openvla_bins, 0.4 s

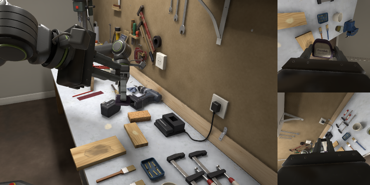R -56 -47 469, 67 21 71, -5 97 -23, 18. L -63 26 801, 4 97 -23, 17 -23 -96, 73. Camera 608, 4 -89 -45

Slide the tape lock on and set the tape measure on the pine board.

128 128 128 128 128 128 90 128 128 128 128 128 128 146
